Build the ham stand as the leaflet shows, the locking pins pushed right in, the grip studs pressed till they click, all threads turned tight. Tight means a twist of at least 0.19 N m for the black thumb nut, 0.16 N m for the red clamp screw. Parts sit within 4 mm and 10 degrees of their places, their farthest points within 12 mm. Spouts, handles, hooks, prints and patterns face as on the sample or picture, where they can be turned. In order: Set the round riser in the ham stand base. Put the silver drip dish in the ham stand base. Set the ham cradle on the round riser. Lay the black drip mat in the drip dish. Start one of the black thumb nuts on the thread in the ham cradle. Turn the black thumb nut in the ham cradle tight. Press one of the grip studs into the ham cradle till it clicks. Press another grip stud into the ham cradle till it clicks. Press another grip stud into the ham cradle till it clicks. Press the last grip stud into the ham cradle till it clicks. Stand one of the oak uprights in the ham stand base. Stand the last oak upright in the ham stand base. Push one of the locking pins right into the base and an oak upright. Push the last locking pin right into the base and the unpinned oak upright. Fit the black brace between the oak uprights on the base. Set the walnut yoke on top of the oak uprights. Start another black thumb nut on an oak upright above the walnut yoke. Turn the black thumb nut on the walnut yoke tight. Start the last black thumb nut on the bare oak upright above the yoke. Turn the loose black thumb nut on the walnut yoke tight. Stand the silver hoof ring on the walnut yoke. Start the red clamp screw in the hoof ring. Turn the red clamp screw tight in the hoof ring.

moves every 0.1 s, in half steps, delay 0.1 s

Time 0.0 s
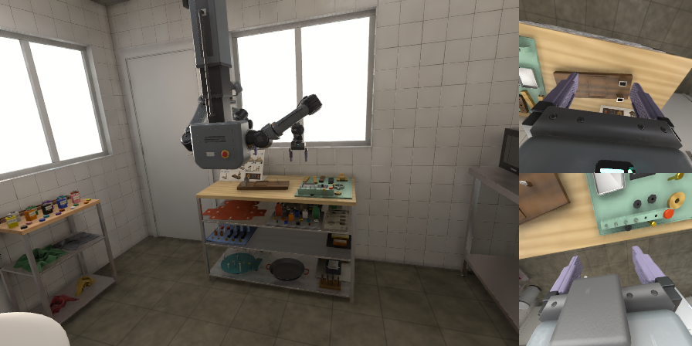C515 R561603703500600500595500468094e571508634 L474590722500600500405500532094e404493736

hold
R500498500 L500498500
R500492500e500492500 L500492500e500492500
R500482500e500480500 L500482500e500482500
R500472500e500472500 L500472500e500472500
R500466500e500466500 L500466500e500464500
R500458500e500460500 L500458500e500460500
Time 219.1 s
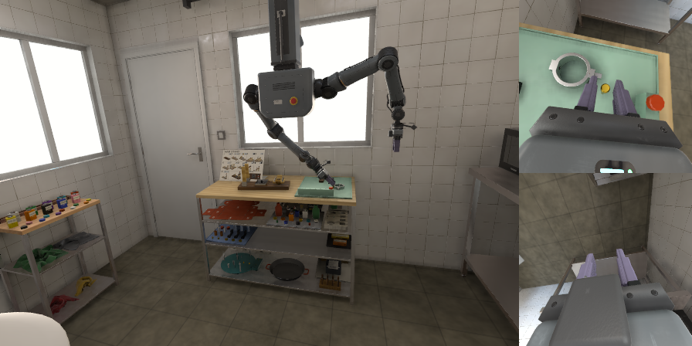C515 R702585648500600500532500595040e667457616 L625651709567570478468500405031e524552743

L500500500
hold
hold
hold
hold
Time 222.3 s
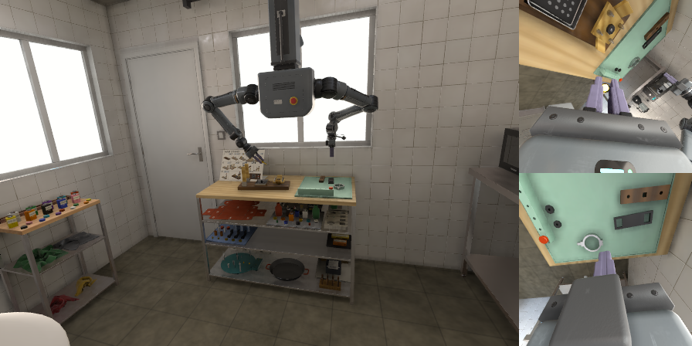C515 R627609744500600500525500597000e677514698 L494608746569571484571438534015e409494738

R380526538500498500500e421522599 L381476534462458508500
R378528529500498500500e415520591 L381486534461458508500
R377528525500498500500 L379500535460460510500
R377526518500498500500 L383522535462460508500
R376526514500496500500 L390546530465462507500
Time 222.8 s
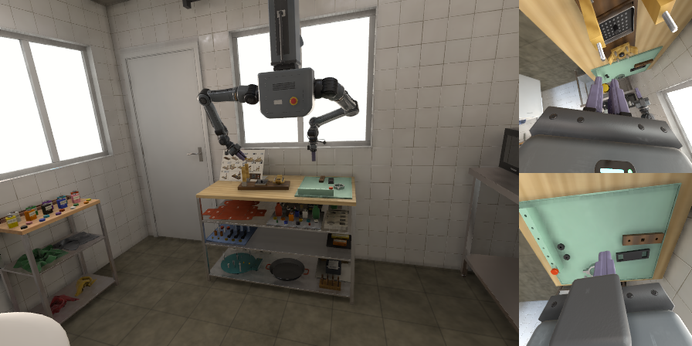C515 R594616754500600500523500597000e655521724 L461603755569571485553465577015e406484729

R376526508 L408576525469468506500
R377528504502498501500 L426598521476474506500
R380536501502498501500e389528526 L444614516482480505500
R385548498e388528515 L457620513486484505500
R406572495 L472618511491488504500
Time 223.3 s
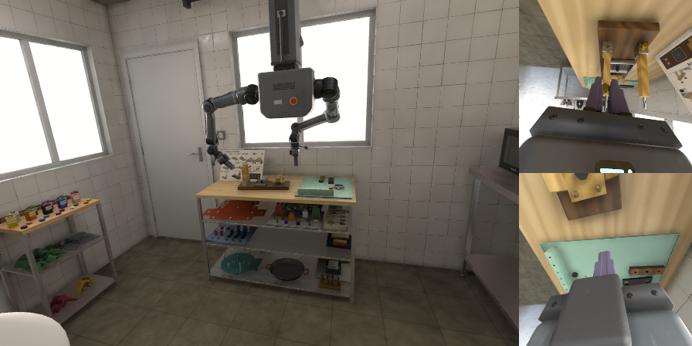C515 R560625756500600500520500598000e625530735 L437625762570570486529491595015e412502740

R431596496500498500500 L484614506493490504500
R464606496 L501600498493492504500
R486604498 L516582496495494503500
R498584499 L530552496499496502500
R502556501 L537526493
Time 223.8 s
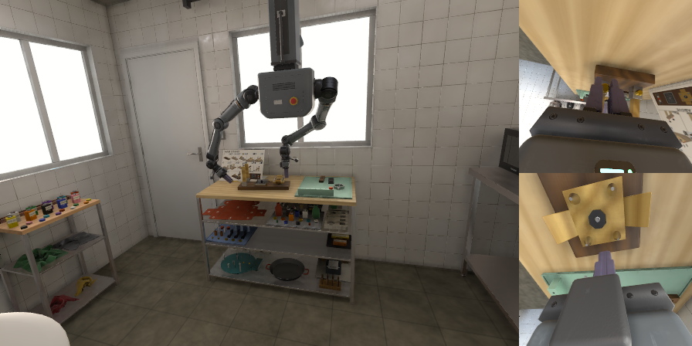C515 R543649755501600500519500598000e601541730 L434652763570570486520500598015e427534741

R501528504 L521508498
R501508502 L509502498500500500500
L502500499
hold
hold
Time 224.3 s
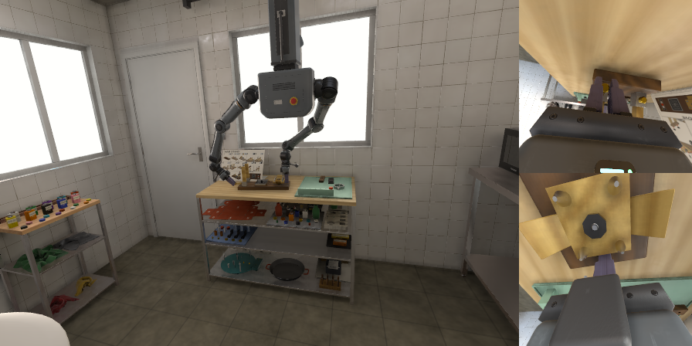C515 R543657755500600500519500598000e597544728 L439655762569571487519500598015e428535741

hold
R500500500
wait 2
R500502500
R500508500
R500512500
R498514499
R498514499
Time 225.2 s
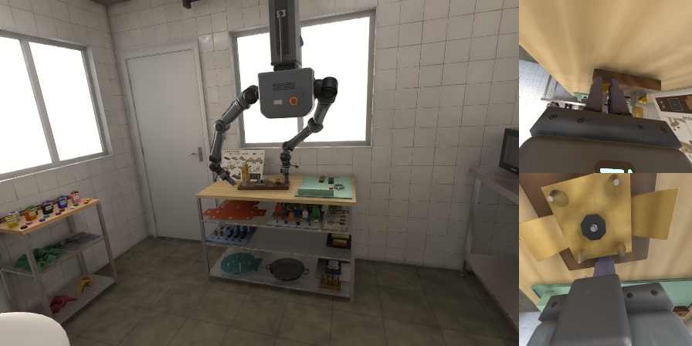C515 R543659755500600500519500598000e596544727 L439655762569571487519500598015e428535741

R498518499
R498524499
R500526500
R500528500
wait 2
R498526499
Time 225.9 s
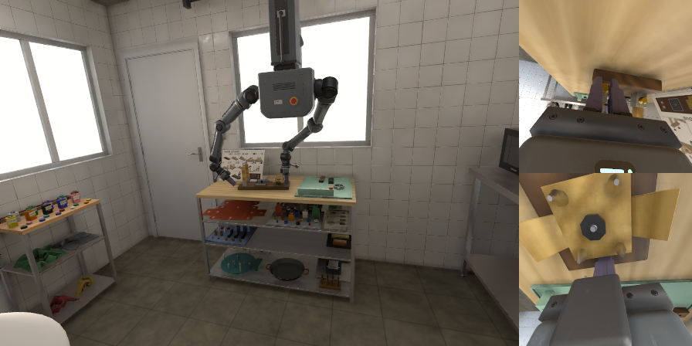C515 R543659755500600499519501598000e595544727 L439656762570571487519500598015e428535741

hold
R494526500
R492526500
R487526501502502501500
R484526498
R482526497
R483526495
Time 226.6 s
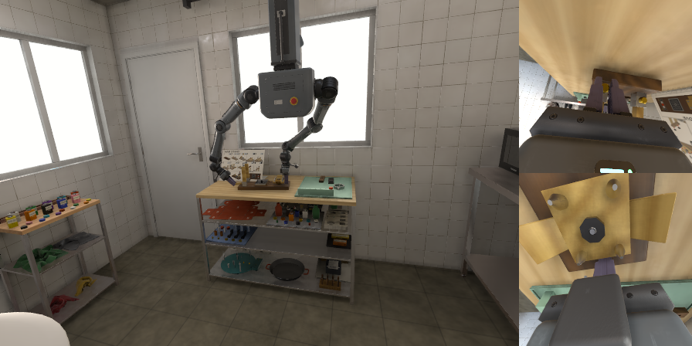C515 R543659756500600500519500598000e594544727 L440656762570570487519500598015e428535741

hold
hold
L501496498
L509494498
L509496498
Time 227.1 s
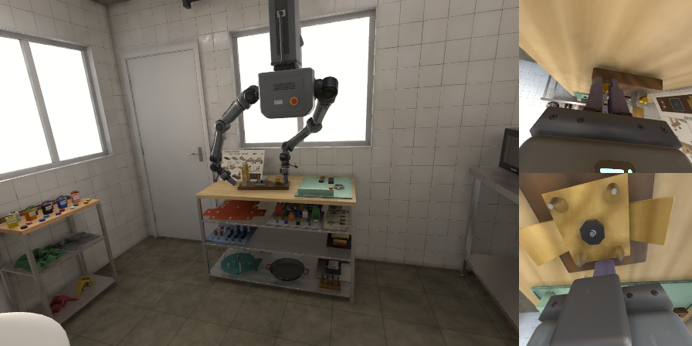C515 R542659756500600500519500598000e593544727 L441656762570570487519500598015e428535741

L509496498
L516500494499500496500
L525502492
L536504491498502493500
L544506489
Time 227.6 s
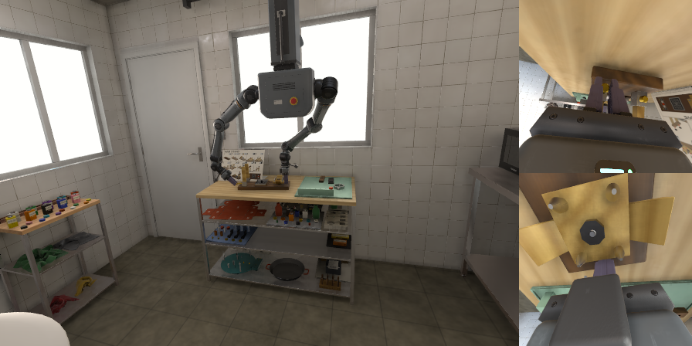C515 R542659756500600500519500598000e594544727 L442655762569571487518500598015e427533741

L544506489
hold
hold
hold
L519500493500502494500
L508496494501502498500
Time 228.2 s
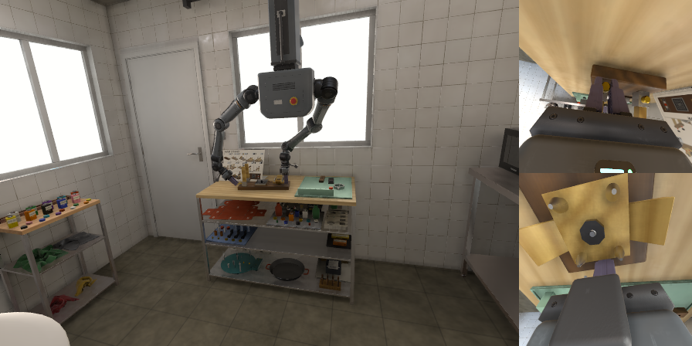C515 R542659756500600500519500598000e594544727 L444655762569571487519500598015e427532742

L499494496500502500500
L491494495500502500500
L487496501499502502500
hold
R485528494
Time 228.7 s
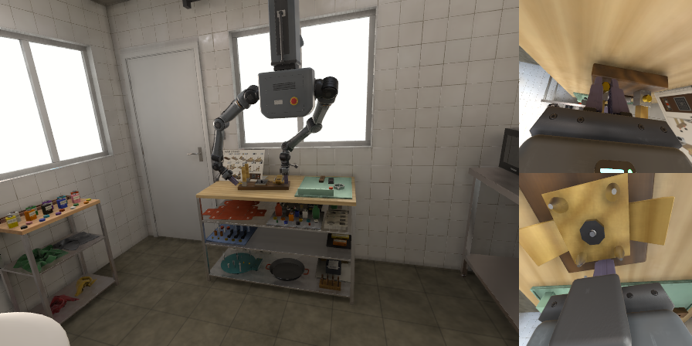C515 R542659756500600500519500598000e593544726 L444655762568572486521500598015e426531742

L486496498
hold
hold
L488496497
L491496495
L495496495
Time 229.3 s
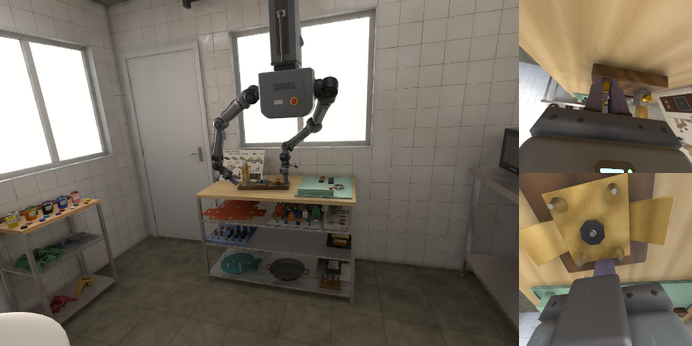C515 R542659756500600500519500598000e593544726 L444655762568572486520500598015e426531743

L502498494500500500500
L510498492
L517500492
L517500490
L517500490498502493500
